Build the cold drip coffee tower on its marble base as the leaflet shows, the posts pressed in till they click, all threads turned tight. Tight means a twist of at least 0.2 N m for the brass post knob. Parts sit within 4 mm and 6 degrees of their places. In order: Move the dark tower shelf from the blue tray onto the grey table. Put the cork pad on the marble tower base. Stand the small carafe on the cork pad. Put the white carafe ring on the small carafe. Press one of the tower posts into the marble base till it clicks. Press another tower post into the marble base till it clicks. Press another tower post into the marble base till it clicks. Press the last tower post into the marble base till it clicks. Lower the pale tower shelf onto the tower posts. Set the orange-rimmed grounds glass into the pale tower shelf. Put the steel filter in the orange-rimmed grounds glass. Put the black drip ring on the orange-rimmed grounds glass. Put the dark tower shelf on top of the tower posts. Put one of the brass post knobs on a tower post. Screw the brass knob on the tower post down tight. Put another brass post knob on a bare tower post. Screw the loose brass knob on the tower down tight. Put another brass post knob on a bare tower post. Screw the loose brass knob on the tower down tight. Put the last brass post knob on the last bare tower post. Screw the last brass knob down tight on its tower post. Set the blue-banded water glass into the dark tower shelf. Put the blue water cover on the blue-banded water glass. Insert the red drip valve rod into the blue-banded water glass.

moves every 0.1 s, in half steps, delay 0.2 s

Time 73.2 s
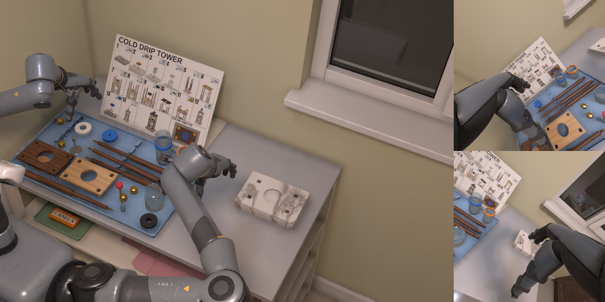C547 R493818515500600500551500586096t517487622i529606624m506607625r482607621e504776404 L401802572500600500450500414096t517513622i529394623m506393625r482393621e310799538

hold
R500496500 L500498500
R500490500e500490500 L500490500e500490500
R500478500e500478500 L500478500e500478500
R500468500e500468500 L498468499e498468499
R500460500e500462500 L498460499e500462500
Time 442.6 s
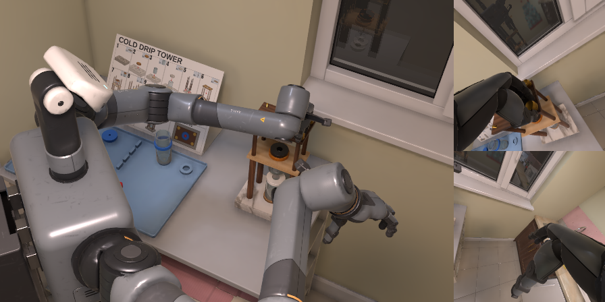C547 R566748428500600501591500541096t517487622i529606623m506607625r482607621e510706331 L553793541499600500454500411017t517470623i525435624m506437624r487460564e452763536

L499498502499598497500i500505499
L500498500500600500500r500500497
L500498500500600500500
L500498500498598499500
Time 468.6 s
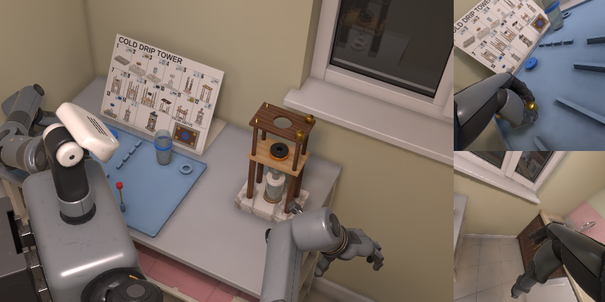C547 R566778428500600500591500541096t517487622i529606623m506607625r482607621e510736332 L365879612499600500418499443016t517471623i525437625m506439624r487460560e365797522

R500490500e500492500 L500490500e500488500
R501478498e500478500 L500476500r500499499e501474503
R501464498e500464500 L500462500e500462500
R498454499e500458500 L501454498e495458496
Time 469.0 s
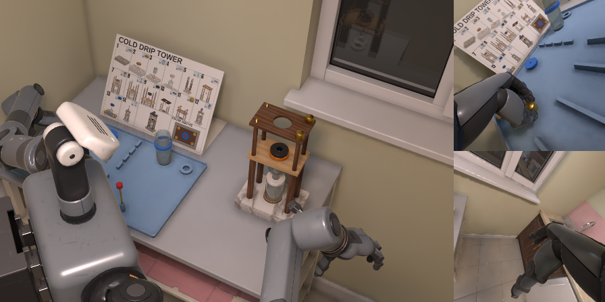C547 R566777428500600500591500541096t517487622i529606623m506607625r482607621e510734331 L365877612499600500418499443016t517471623i525437625m506439624r487459558e365794523

R498450499e500458500 L501450498r500499499e493456495
R500452500e500458500 L500452500e495456496
R501458498e500460500 L500458500e498460499
R500462500e500462500 L500460500e500462500
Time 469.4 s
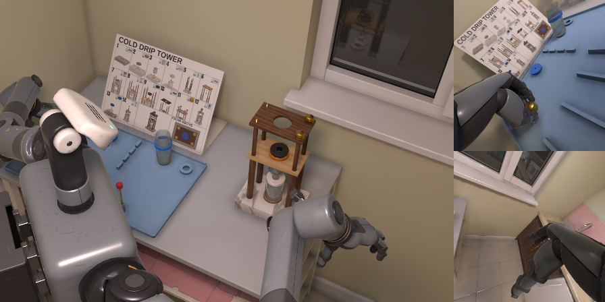C547 R566766428500600500591500541096t517487622i529606623m506607625r482607621e510725332 L365867612499600500418499443016t517471623i525437625m506439624r487458557e364785522

R500462500e500462500 L500460500e500462500
R500464500e500462500 L500462500e500462500
R501464498e500462500 L498464499e502462501
R501464498e500462500 L498464499e502462501
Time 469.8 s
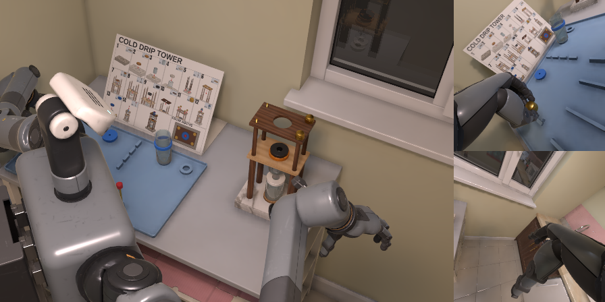C547 R566758428500600500591500541096t517487622i529606623m506607625r482607621e510717332 L365858612499600500418499443016t517471623i525437625m506439624r486457557e364776522

R500462500e500462500 L501462498e500462500
R500468500e500462500 L502468501e506464502
R500480500e501470498 L500480500e510472506
R500494500 Le507486505
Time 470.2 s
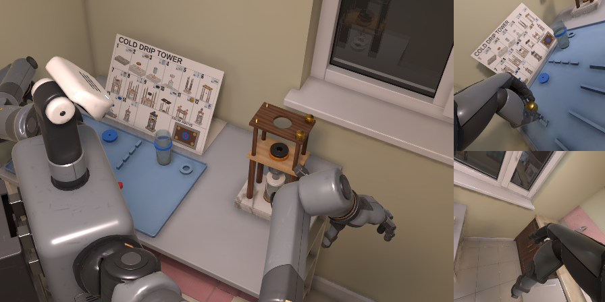C547 R566749428500600500591500541096t517487622i529606623m506607625r482607621e510708332 L365850612499600500418499443016t517471623i525437625m506439624r486457557e364768522

hold
hold
hold
hold
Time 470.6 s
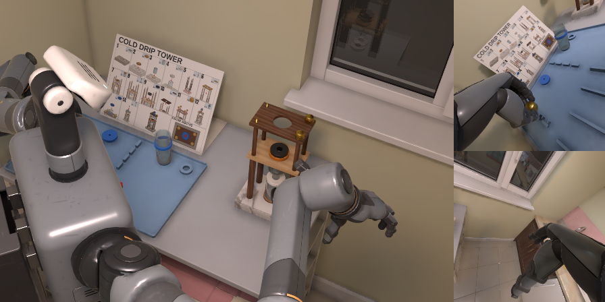C547 R566748428500600500591500541096t517487622i529606623m506607625r482607621e510707331 L365849612499600500418499443016t517471623i525437625m506439624r486457557e365766523

L510494497
L522490494497500501500
L541482491492498503500
L557476487489498506500
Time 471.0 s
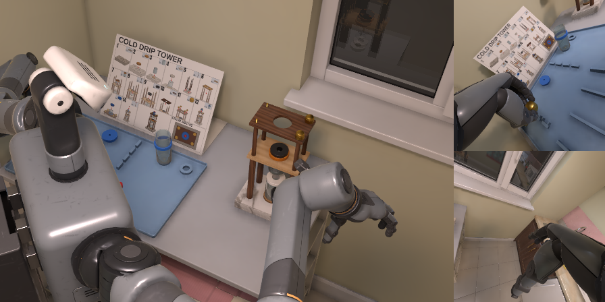C547 R566748428500600500591500541096t517487622i529606623m506607625r482607621e510707332 L367848612499600500418499443016t517471623i525437625m506439624r486457557e364766521

L577470482486498507500
L589466478484498507500
L593464478484496507500
L595464478484496508500
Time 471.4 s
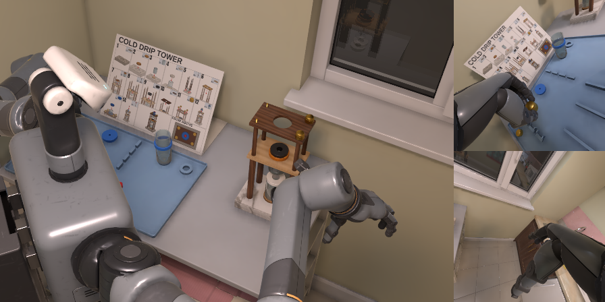C547 R566748428500600500591500541096t517487622i529606623m506607625r482607621e510707332 L383842608494599490419489442016t517471623i525437625m506439624r486457557e359763518

L595464478482496508500
L595464478483496506500
L593464478483498506500e513478531
L593464478482498508500
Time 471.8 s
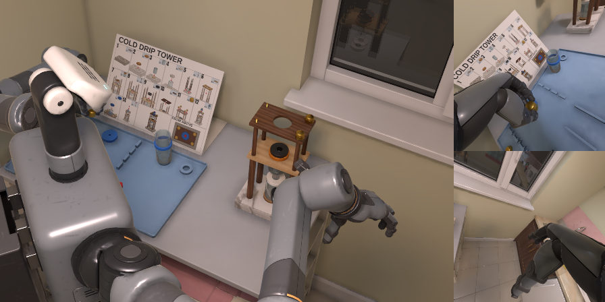C547 R566748428500600500591500541096t517487622i529606623m506607625r482607621e510707332 L404834603488597477422477442016t517471623i525437625m506439624r486457557e359759521

L596464477484496508500
L595464478485496509500
L593464478488496508500
L593462478493494508500
